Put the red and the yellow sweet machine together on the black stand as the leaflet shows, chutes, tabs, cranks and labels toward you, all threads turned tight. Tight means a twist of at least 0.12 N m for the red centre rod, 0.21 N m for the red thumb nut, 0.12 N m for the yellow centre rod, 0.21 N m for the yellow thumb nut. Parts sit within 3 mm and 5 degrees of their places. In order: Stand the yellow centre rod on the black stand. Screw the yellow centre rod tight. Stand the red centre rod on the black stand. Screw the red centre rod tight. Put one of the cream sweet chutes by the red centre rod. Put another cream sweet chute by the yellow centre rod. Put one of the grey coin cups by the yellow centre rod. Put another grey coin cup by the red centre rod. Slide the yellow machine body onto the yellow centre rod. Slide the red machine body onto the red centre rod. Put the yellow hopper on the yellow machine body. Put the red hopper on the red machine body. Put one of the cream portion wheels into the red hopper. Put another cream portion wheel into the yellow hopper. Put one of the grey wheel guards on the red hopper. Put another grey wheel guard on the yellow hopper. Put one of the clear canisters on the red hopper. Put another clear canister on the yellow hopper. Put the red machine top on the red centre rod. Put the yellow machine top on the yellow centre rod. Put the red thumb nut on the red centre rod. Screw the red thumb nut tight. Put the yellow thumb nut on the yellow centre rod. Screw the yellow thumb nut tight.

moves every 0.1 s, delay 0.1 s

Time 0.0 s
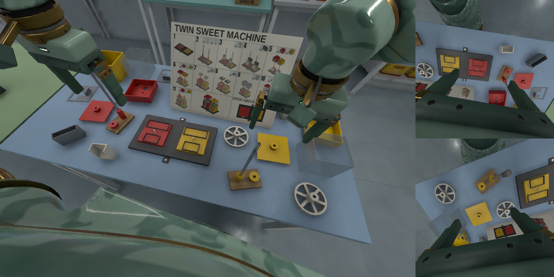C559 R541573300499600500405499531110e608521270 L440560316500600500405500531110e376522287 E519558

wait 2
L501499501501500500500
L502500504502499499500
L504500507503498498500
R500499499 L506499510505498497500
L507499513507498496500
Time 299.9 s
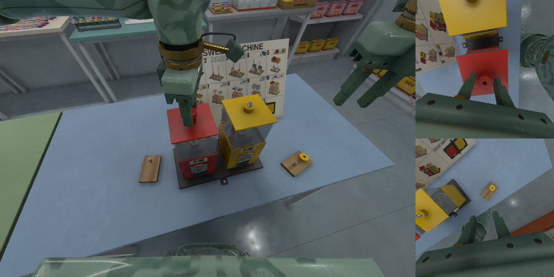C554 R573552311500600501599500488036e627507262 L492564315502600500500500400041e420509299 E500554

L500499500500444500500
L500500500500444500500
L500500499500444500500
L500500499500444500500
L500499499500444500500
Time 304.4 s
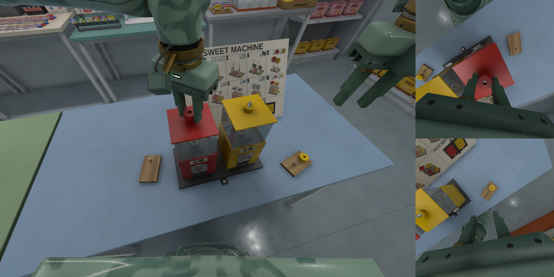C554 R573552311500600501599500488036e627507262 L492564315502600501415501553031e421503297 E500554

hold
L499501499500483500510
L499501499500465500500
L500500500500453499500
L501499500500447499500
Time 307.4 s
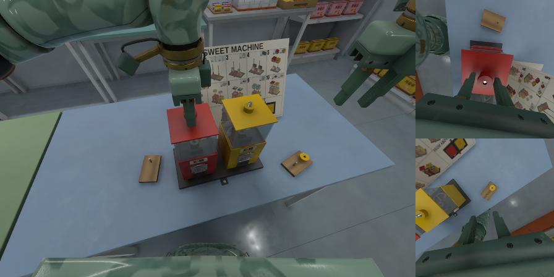C554 R573552311500600501599500488036e627507262 L492564314502600500480500598041e420522303 E500554

L500500499500527500500
L500500499500545500500
L500500499501553500500
L499500500501556500500e499493498
L499500500501556500500
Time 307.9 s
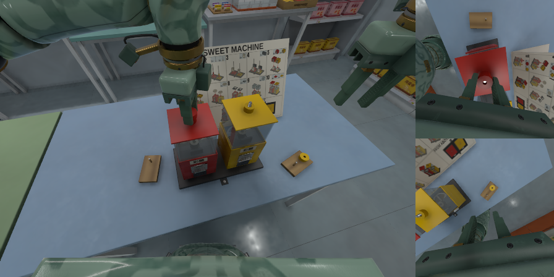C554 R573552311500600501599500488036e627507262 L492564314502600500539499592031e420518302 E500554

L500500500501556500500
L500500500501557500500
L500500500501557500500
L500500500501556500500
L500500500501556499500
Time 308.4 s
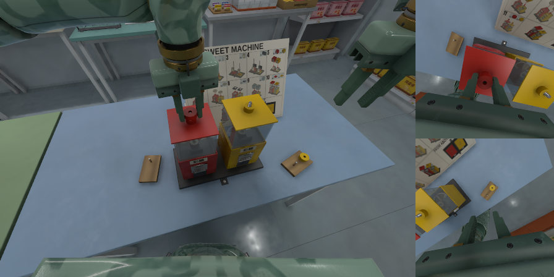C554 R573552311500600501599500488036e627507262 L492564314502600500599498510031e420513301 E500554

L500500500501557499500
L500500500501557499500
L500500500500556499500
L500500500500556499500
L500500500500557500500
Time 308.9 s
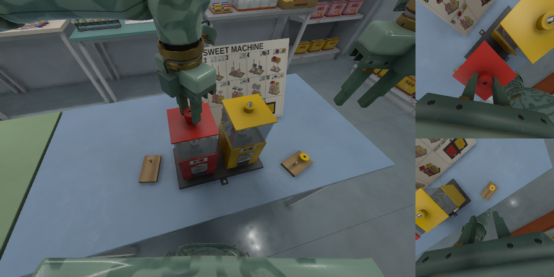C554 R573552311500600501599500488036e627507262 L492564314502600501565499424031e420510300 E500554

L500500500500557500500
L500501499500557500500
L500501499500557500500
L500501499500557500500
L500501499500557500500
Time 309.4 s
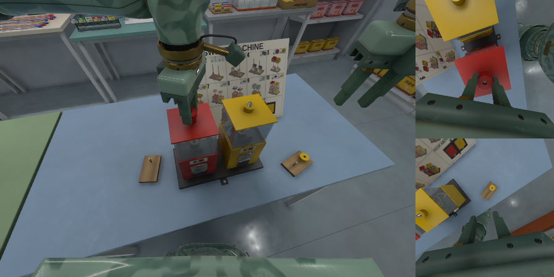C554 R573552311500600501599500488036e627507262 L492564314502600501465501406031e420507299 E500554

L500501499500555500500
L500501499500542500500
L500501499500527500500
L499501499500521500500
L499501499500520500500
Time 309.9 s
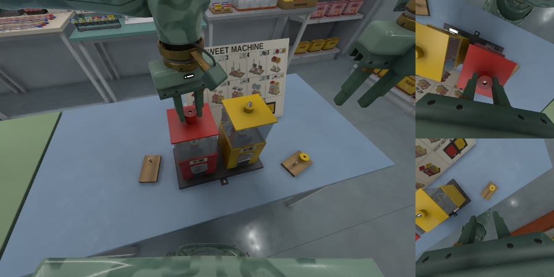C554 R573552311500600501599500488036e627507262 L492564314502600501407502463031e421505298 E500554

L499501499500520500500
L499501499500520500500
L499501499500520500500
L500500499500494500500
hold
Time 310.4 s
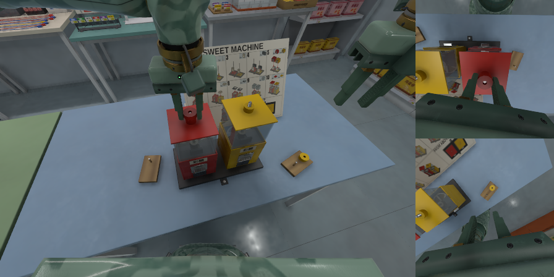C554 R573552311500600501599500488036e627507262 L492564314502600501400502497031e420504298 E500554

hold
hold
hold
L499499499500499500510
R500501499500499500500 L499498499
R502509500500491500500 L499489500
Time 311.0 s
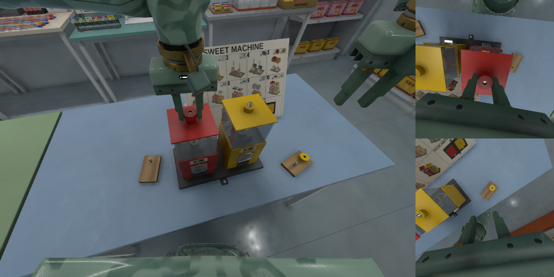C554 R573552311500600501599500488036e627507262 L492564314502600501401502486040e420504297 E500554

R505518502500482500503 L497479500500498500500
R508529503500472500500 L483475499500494500500
R510538503500464500500 L466477498500490500500
R510542503501459500500 L452485498499486500500
R510543504501457500505 L444493497499483500500
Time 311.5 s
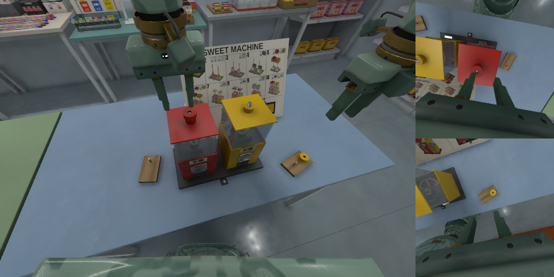C554 R577566312500600501593500536039e630515261 L481553314502600501403503475041e409500290 E500554

R511544504500456500500 L442498497500482501500
R512545504500456500500 L442499497500482501500
R512545504500456500500 L442499497499481501500
R511545504500457500504 L443499497499482501500
R511546504501460500500e501518503 L446500498499483501500
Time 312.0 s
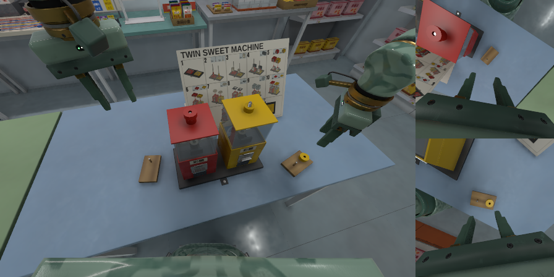C554 R583589315499600501543500590044e632522262 L453552313503600501415503447041e389503277 E500554

R510547503501465500500e500521505 L452500498499485501500
R506539502500478500500 L464500498500488501500
R502527501500490500500 L475500499500492501500
R501513500501497500500 L486500499
hold
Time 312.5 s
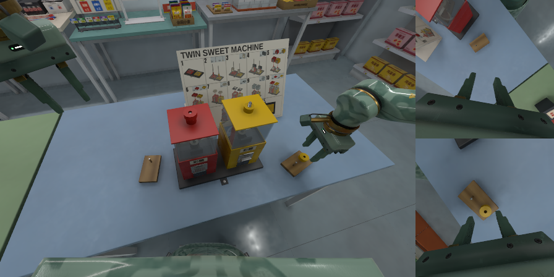C554 R587612317499600500492500600048e632531265 L430553312503600501431502428041e376509263 E500554

hold
R500500500
R500502500
R500510500500501499500 L500499500500499500500
R500519500501502499500
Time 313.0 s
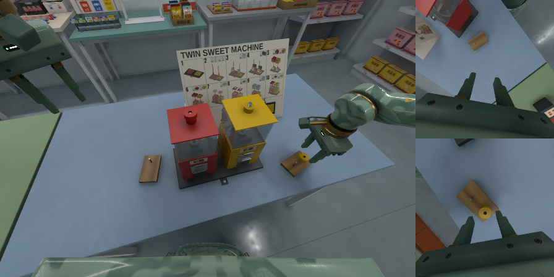C554 R587613317499600501492499600048e632531265 L429553312502600500431502428041e376509263 E500554

R500521501
R501517500
R500508499
R500502500
R500500500
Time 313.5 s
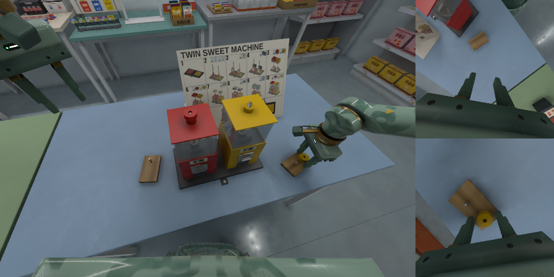C554 R587621317500600501494499600048e630535268 L429552312502600500432502427041e376509263 E500554

R500500500500500500460
R500500499500500500460
R500500499500500500466
hold
hold
